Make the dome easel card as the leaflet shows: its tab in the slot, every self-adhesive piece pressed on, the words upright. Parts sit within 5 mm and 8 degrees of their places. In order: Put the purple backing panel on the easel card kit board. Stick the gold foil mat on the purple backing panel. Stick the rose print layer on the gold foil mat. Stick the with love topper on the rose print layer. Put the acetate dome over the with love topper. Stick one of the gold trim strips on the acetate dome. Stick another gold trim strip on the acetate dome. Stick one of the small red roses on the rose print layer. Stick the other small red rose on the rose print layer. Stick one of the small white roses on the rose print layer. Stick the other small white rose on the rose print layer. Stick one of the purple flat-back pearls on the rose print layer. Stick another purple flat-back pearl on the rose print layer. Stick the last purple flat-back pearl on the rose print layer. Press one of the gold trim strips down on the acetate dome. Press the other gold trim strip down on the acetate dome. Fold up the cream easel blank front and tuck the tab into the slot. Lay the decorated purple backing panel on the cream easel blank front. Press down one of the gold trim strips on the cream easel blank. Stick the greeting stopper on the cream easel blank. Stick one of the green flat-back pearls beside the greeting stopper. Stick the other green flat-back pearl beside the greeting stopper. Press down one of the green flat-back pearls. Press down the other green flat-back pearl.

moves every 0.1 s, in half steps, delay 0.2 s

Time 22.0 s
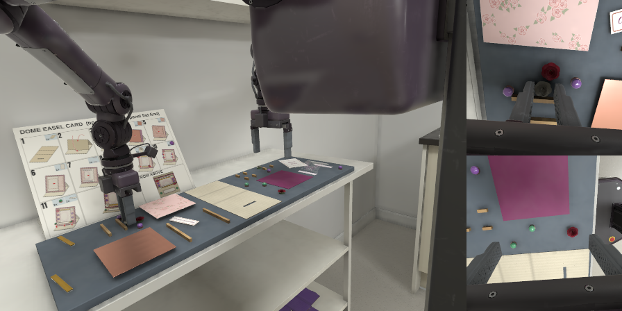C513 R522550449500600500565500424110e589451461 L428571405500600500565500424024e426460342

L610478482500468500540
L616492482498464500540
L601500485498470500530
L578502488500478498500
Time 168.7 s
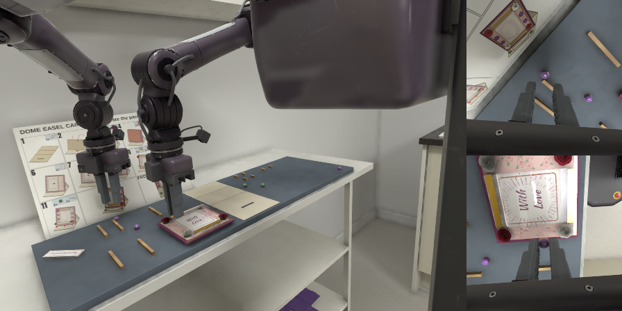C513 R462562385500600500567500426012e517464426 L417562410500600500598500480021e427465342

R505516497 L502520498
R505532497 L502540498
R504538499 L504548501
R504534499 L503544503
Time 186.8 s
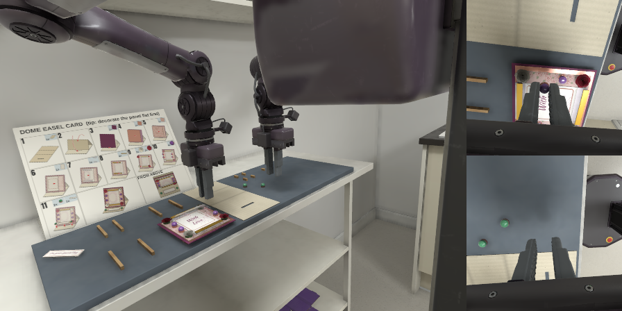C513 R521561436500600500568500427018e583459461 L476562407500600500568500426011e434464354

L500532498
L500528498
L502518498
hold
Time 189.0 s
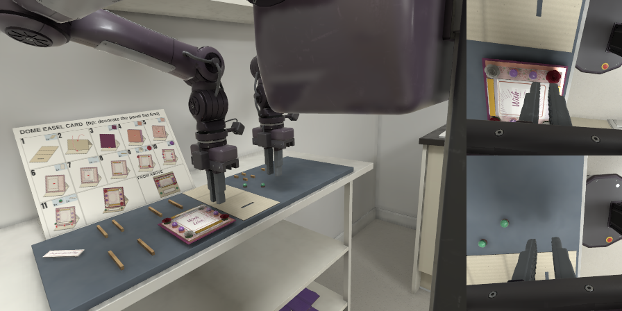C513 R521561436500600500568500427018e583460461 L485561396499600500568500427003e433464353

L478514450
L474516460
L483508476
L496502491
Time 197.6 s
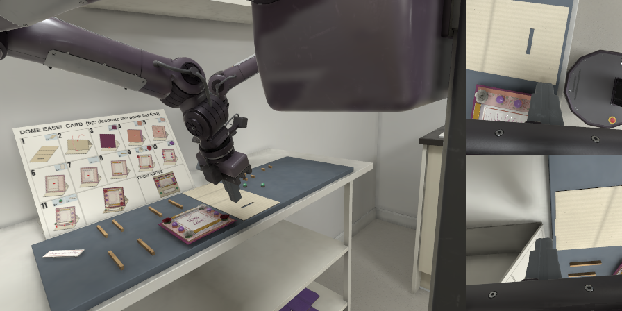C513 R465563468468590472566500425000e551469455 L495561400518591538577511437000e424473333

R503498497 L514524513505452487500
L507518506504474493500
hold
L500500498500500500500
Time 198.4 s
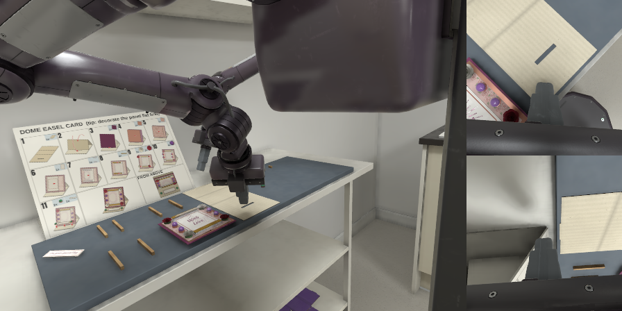C513 R465564469468591472566500425000e550469454 L499565404508587549599500484000e427483335

R490540500 L500540498
R494534499 L498528498
R500520498 L498514502
L495504505
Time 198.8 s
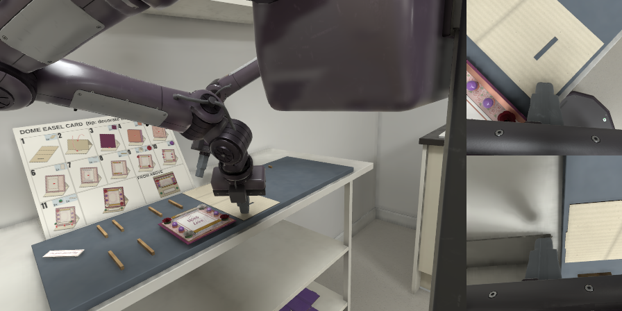C513 R463570470468591472566500425000e545473451 L499572404508587549599500484000e428486335

L492504510
L489504514
L487504514
L487504512
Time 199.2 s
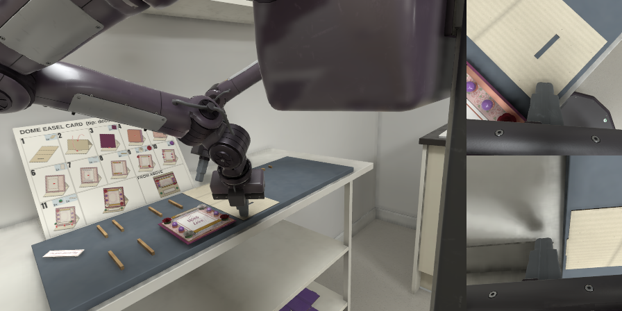C513 R463573470468591472566500425000e543475450 L498573405508587549599500484000e428486334

hold
L495504503
hold
hold
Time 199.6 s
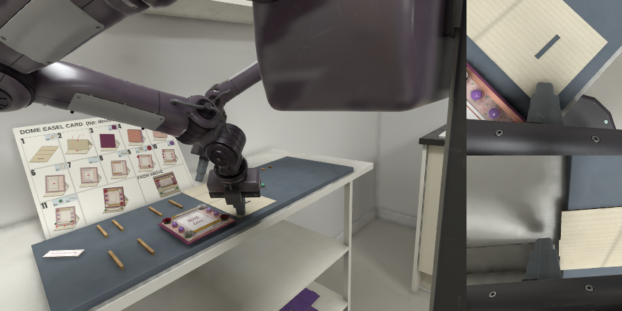C513 R462573470468591472566500425000e543476450 L497573407509587549599500484000e428486334

R507514497 L498508498496498501500
R511528494 L499512494493498503500
R515522489
R513504488
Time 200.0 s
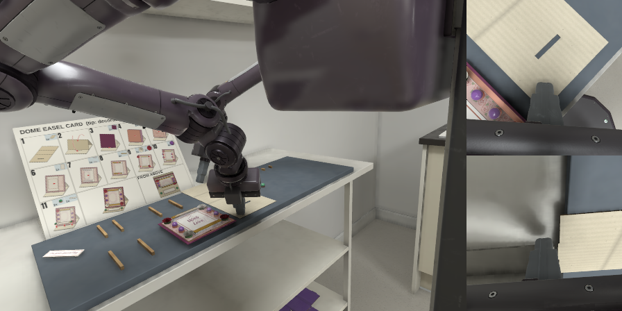C513 R463575470468591472566500425000e543476450 L496573407508587548599500484000e428486335

R508492490 L499512494
R504488491
R504482491
R504476489
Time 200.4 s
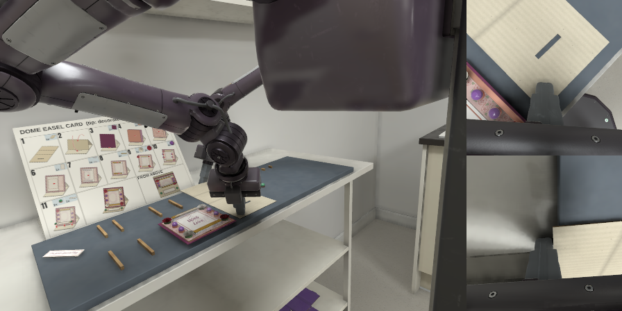C513 R465576469468591473565501424000e546477451 L497573407507588548599500484000e428486336

R507470485
R510468484
R512466480501500496500
R516466475506500491500
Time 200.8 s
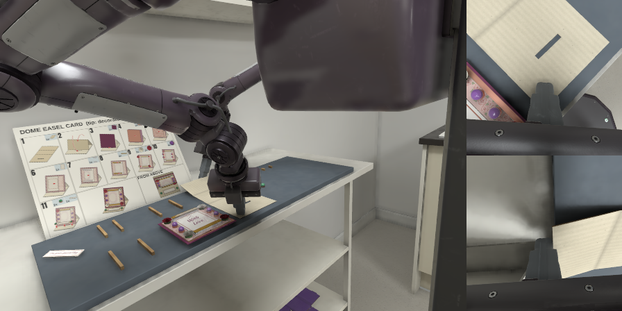C513 R466571468468591473565501424000e549474453 L497573407507588548599500485000e428486336

R523468468512498482500
R529468461517498477500
R532470454520500474500
R535470452522500472500e474458488
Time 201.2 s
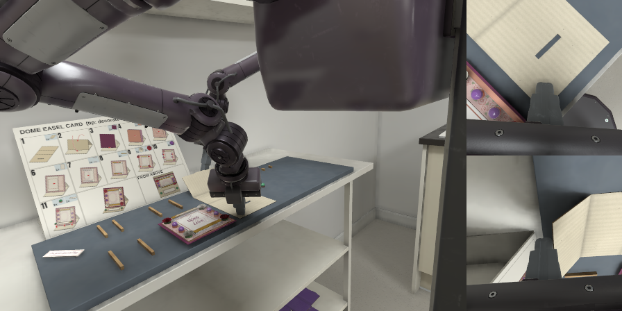C513 R469563464476595480565501424000e552467456 L497573407507588548599500485000e428486336

R532468456522500474500
R532468456517500477500
R534470454511500486500
R535474452506500493500
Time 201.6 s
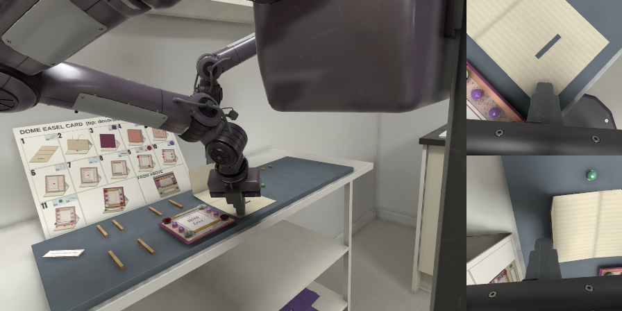C513 R476556454494600496565501424000e549458454 L497573407507587548599500485000e428486336

R537480453 L499512494496500501500
R537486451
R537492449e517490506
R536500448e513496505
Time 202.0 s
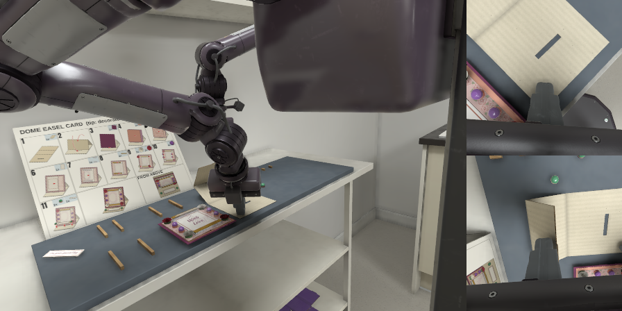C513 R484551444499600500565501424000e551454455 L497573407507588547599500485000e428486336

R535508450e509506504
R537514451
R536522455
R533530460
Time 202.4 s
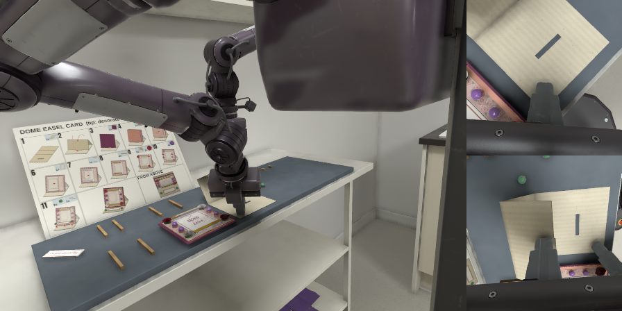C513 R492552433499600500565501424000e556453456 L497573407507588547599500485000e428486336

R527538467
R521540476
R511526486
hold
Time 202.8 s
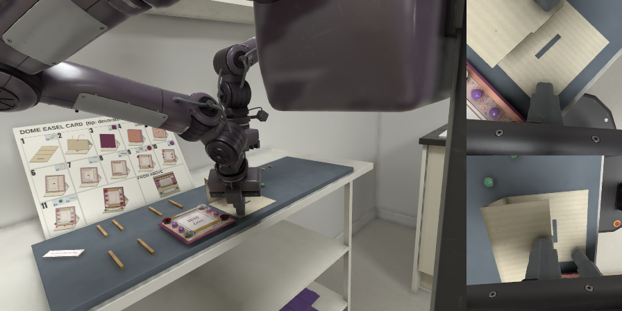C513 R498559425499600500565500424000e557458457 L497573407507588547599500485000e428486336

hold
hold
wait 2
R498500500
hold
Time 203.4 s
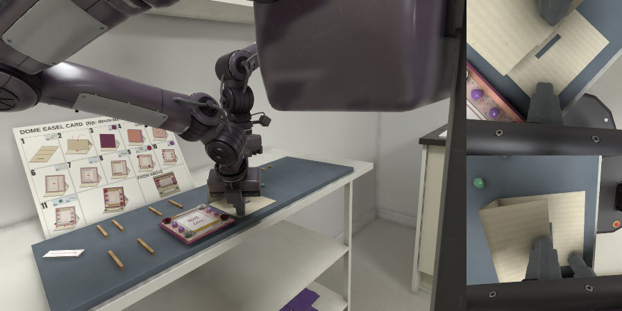C513 R499561424499600500565500424000e557460457 L497573407507588547599500485000e428486336

hold
hold
R503514497
R505528495
R508530493
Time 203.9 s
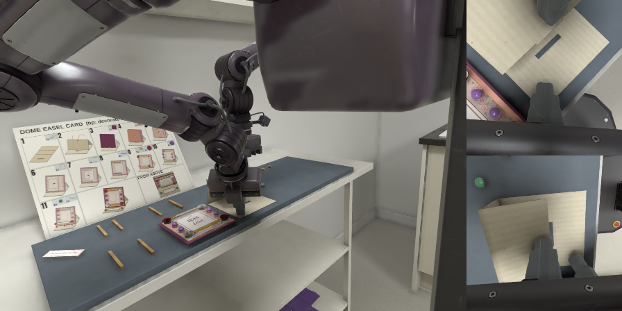C513 R499562424499600500565500424000e557460457 L497573407507588547599500485000e428486336

R508528493
R508522493
R505514495
R500508498
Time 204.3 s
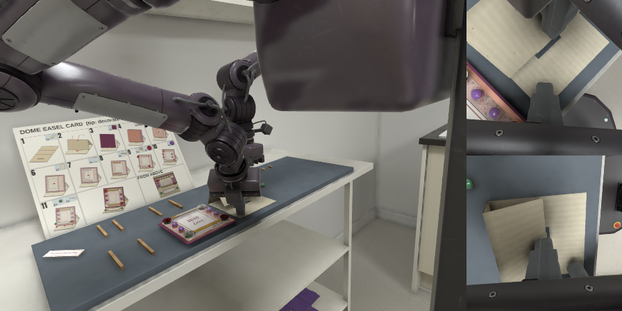C513 R500568423499600500565500424000e556464457 L497573407507588547599500485000e428486336

R497502503
R495498505
R495498505
R495498505502500500500
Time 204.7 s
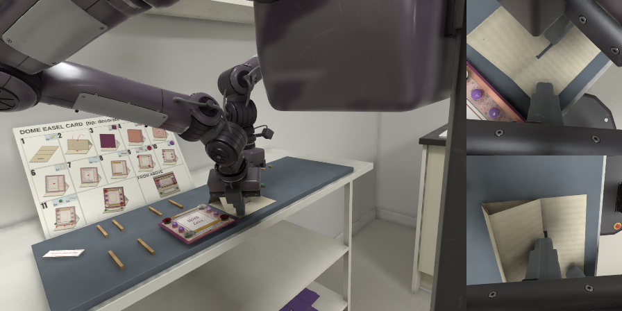C513 R501570423500600500565500424000e556465457 L496573407507588547599500485000e428486336

R497496503
R505486497e498486500
R513472488
R519456479 L501508496502502500500
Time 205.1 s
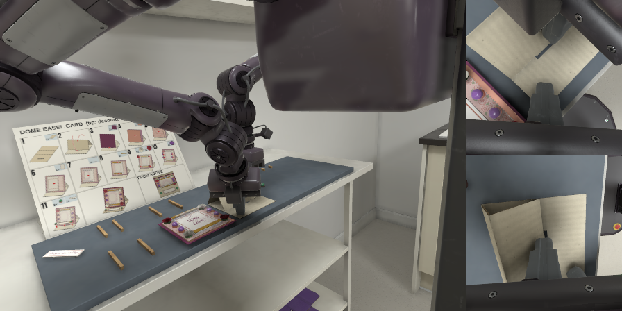C513 R500570423500600500566500425000e555465457 L496573407507588548599500485000e428486336

R517448479 L502504498504502501500
R511466488 L502504498502500500500
hold
hold
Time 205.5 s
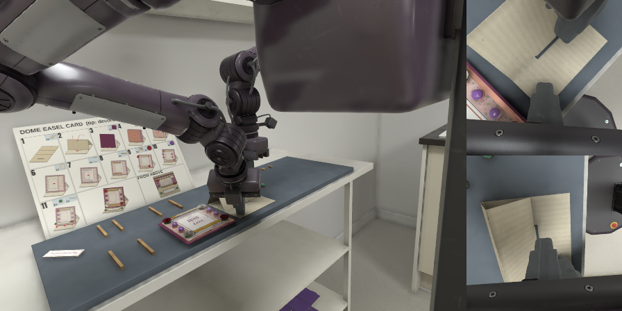C513 R503561419499600500565501424000e558460458 L496573407508587549599500484000e428486335

hold
L502504498500500500500
hold
R502498498
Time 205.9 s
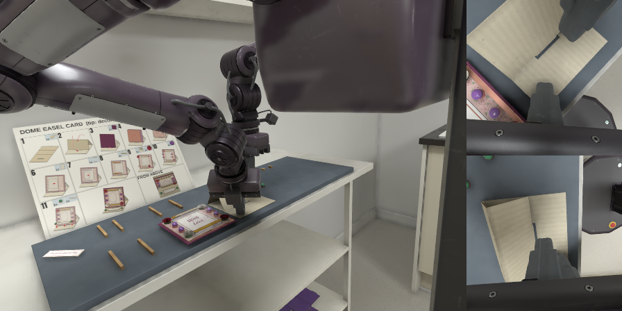C513 R503560419500600500565500424000e558459458 L496573407508587549599500484000e428486335

R502498498
hold
R502500498
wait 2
R513504505485500515512 L502478498e495484505
R527508510471498533500 L502452498e494474507
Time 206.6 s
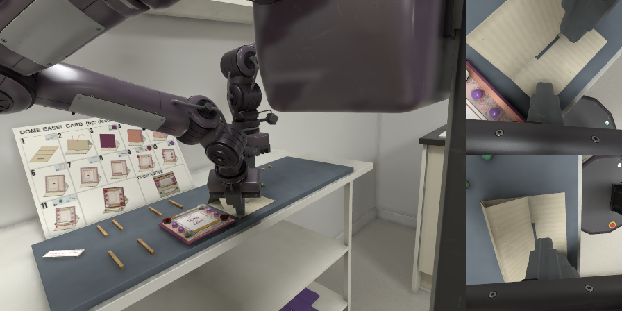C513 R504560419500600500565500424000e558459458 L496573407507586550599500484000e428486334

R538510514465498542500 L505428503500502500500e493466505
R540508513462500543500 L504422499500506502540e493460505
R538506512460500545500 L493436494498524508540
R534504513462500545500 L481460492495546513540
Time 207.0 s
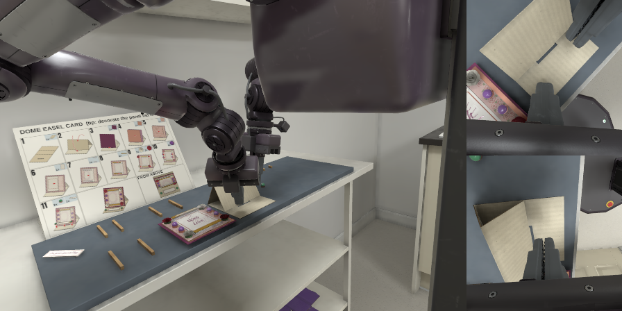C513 R508562421480596482566500425009e583463461 L496564407508586550599500484000e427482335

R530504513465500542500 L471480490494564519540
R526502512470498537500 L466494489493572521540
R517502508483498523500 L466502489493576521540e497464495
R508500502494500507500 L466502489493578521540e499464504
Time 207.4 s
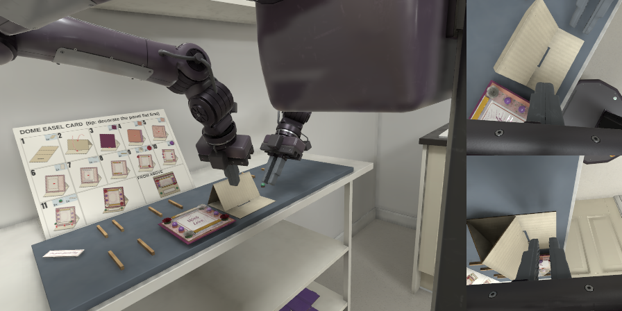C513 R516563424451576457566500425012e614469454 L493554406515589543588509453006e424472333

L464502488493578523540e501464515
L464502486493578523530e507464526
L464500486493578523500
L464500486493578523500
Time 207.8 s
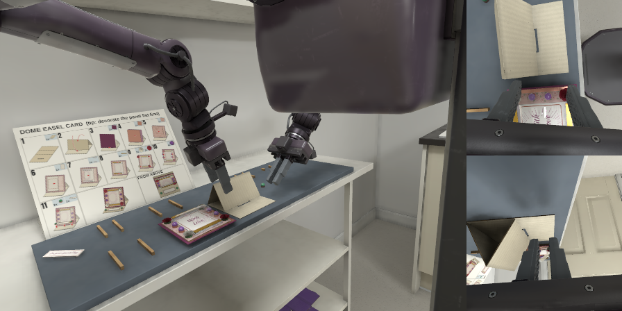C513 R518563426444567451567500425012e618470451 L485554404521594527544516412064e424464333

L462500488493578523500
L460500487493578523500e515464534
L460502487493578521500e519464535
L461504490493576521500e523470538
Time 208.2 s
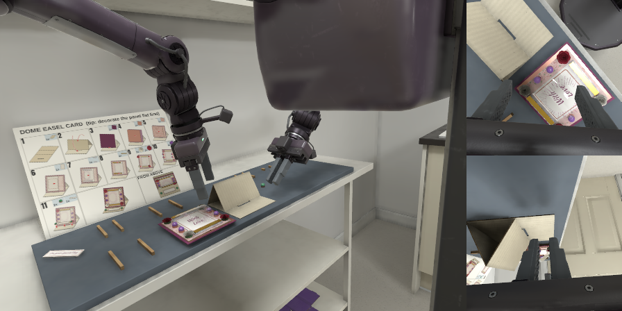C513 R518563425444567451567500425012e618469451 L477555401515598511483513402079e426457339

L469518491496560518500e516486530
L477530493497542514500
L487524495498522508500
L497508497500508502500
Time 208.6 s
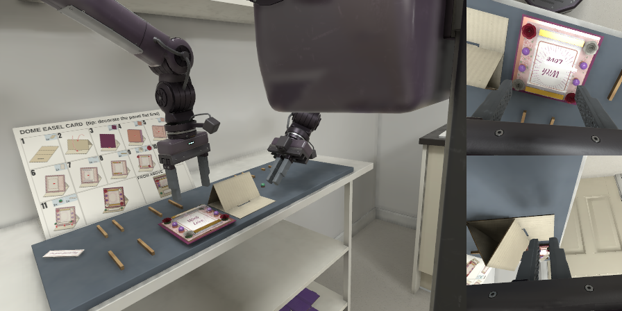C513 R518563426444567451567500425012e618470451 L469557400503600501433503426079e430450346

hold
L501498496
hold
hold
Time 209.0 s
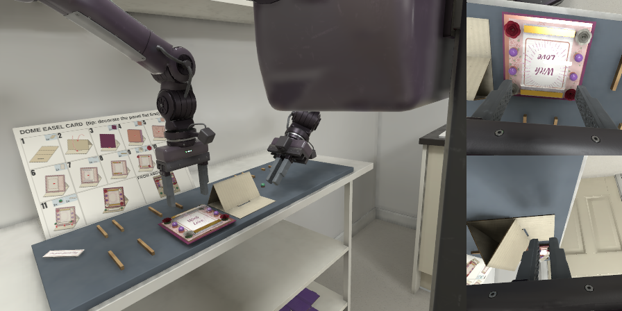C513 R518563426445567451567500425012e618469451 L467560400500600500426500433079e431451348

hold
R498498498 L499500496
hold
R499498496
hold
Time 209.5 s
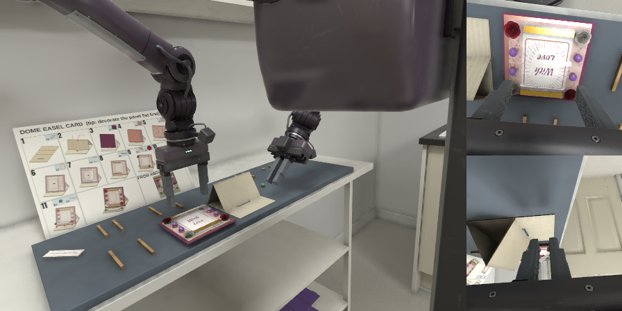C513 R518563426445567451567500425012e618469451 L467560399500600500426500433079e431451348

hold
L508508490486500487500
L514518483473502474500
L519522479465502470500
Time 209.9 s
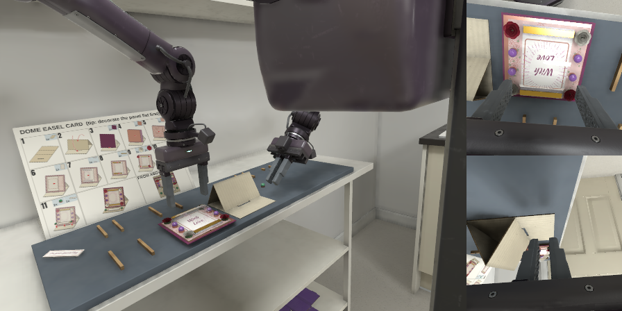C513 R518563425445567451567500425012e618469451 L467560399501600498426500433079e431451348

L519524479465502470500
L514524484478502479500
L506522489492500490497
L502512492498500498496
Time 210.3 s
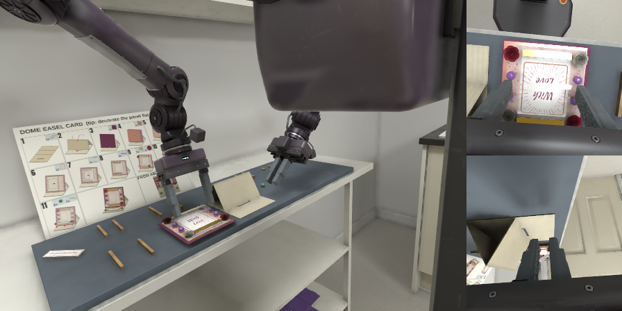C513 R518563425445567451567500425012e618470451 L471565395522594474425500434079e433457354

L501504496500500500500
L500500498
hold
L498498498500500500497
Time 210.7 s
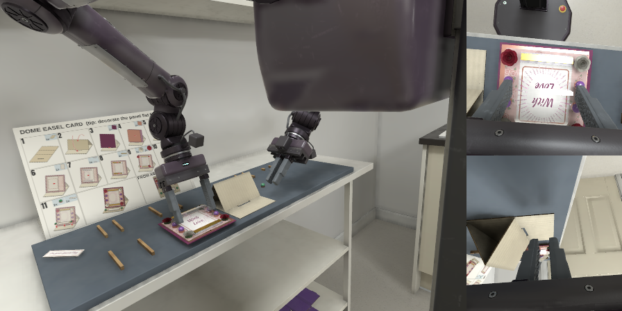C513 R518563425445567451567500425012e618469451 L472568395525593472425500434075e434460355

hold
L499500496500500500497
L501500496
L501500496500500500497
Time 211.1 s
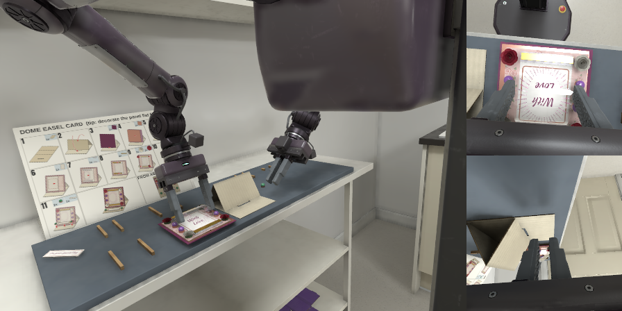C513 R518563425445567451567500425012e618469451 L472568395525593472425500434070e434460356

hold
hold
L500498498500500500497
hold
hold
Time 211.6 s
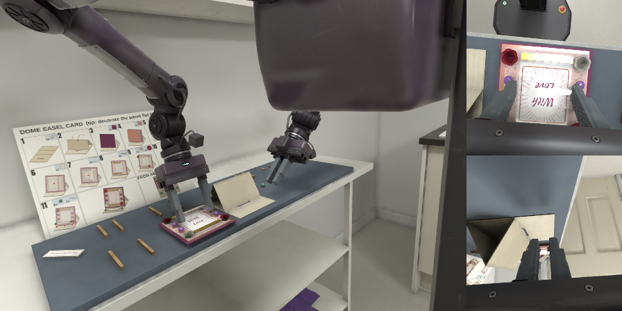C513 R518563425445567451567500425012e618469451 L472568395525593472425500434068e434460356

hold
R494518491 L501484496505500503500
R487536485 L501470496512500509500
R487538485 L499470496524500521497
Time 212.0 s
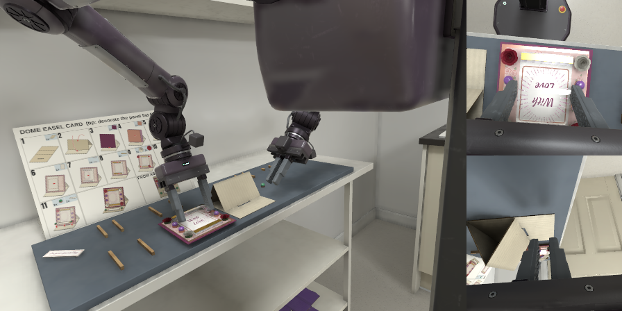C513 R518563425444567451566500425012e618469451 L472567395524593472425500434066e434460356

R490534490 L498474498536500532496e486464468
R495526493e475510511 L498476500541500537508e489466475
R499518496 L498478500543498538500e499474487
R500510500 L498480502543500538500e504482501
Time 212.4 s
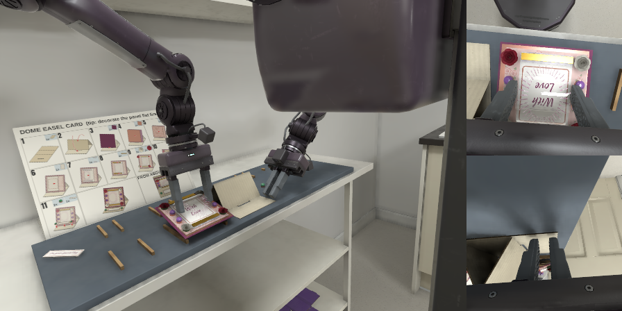C513 R515572423445567450567500425012e612474454 L471561395506600493425500434066e431454349

L496482501543500538508e512492519
R504510499 L497484505541500537500
L500484510539500537500
L516488522534500532500
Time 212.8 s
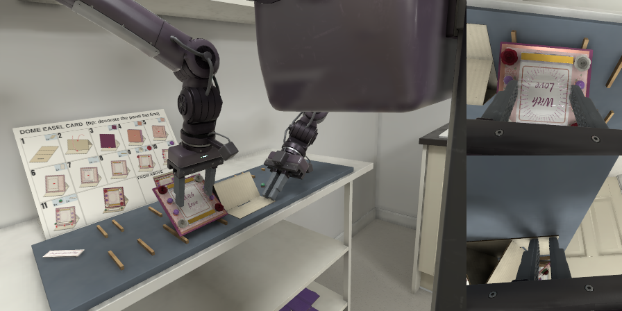C513 R515572423444566450567501425012e610474455 L471557395477594526425500434065e432449349

L533490538526500522500e589512601
L547494547514500511500e598492588
L555498550e587480563
L555500548e569490543
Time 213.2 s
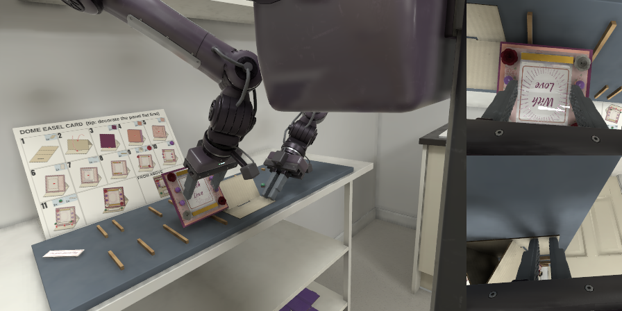C513 R514572423444566450567501425012e610474455 L476555401460579546425500434065e445452367

L553500548500500500500
L553500548
L553500548
L547500541
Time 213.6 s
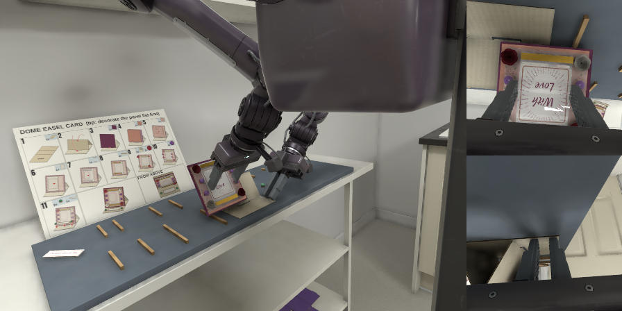C513 R515572423444566450567501425012e610474455 L487555412459579546425500434065e462450378

L538500531
L521500517
hold
hold
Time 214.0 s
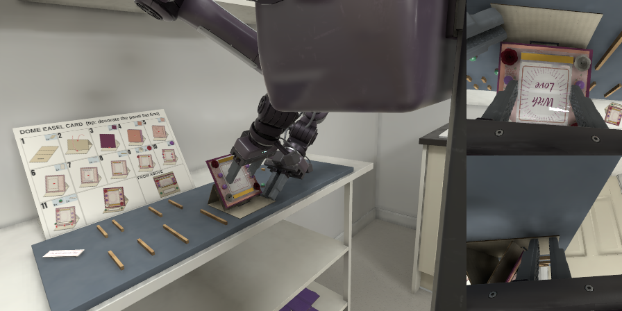C513 R515572423444566450567501425012e610474455 L498556422459579546425499434065e470454383

hold
hold
hold
L498506502
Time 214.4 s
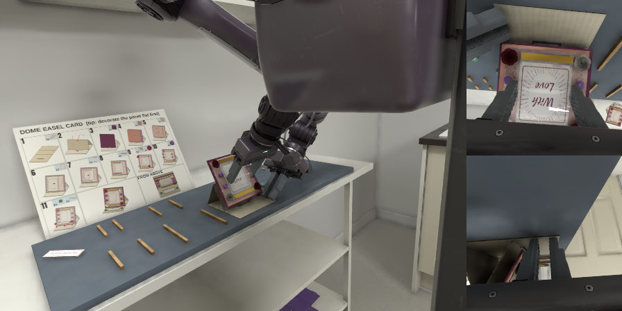C513 R514572423444566450567501425012e610474455 L498556422459579546425500434065e471454383

L495514505
L493514505
L493508503
L493506503
